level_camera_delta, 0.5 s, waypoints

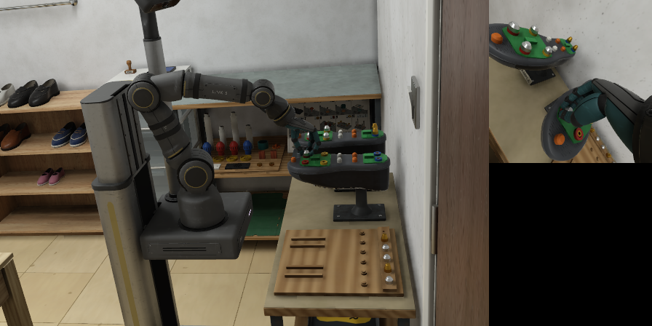R 108 603 1512, 0 100 0, 99 0 11, 6, tips 15 30 104, 20 44 104, 4 53 105. Base. Camera 790, -4 38 92, 99 11 0

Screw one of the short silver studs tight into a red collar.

R501500497499570500494t501518493i498494497m501487495 B500500500
